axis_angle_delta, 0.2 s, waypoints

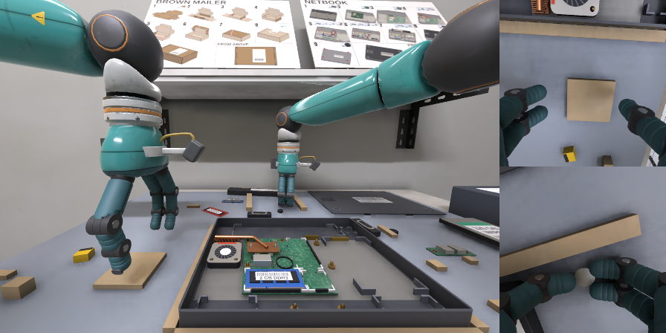R 648 -105 807, 0 1 -100, -97 25 0, 11, tips 0 -15 129, 12 14 130, -12 13 130. L 404 143 853, 0 0 -100, -100 0 0, 72, tips 0 45 145, 12 -44 146, -12 -43 146. Base. Head 0 8. Camera 189 0 979, 99 0 -14, 0 -100 0

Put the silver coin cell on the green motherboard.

right position: 0.0 0.0 0.3; rotation: -0.73 0.04 0.68 0.1; gripper: 0.0; thumb: 0.0 0.4 -0.2; index: 0.0 -0.4 -0.1; middle: 0.0 -0.4 -0.1
left position: 0.0 0.0 0.0; rotation: 0.97 -0.20 0.12 0.2; gripper: 7.2; thumb: 0.0 0.0 0.0; index: 0.0 0.0 0.0; middle: 0.0 0.0 0.0
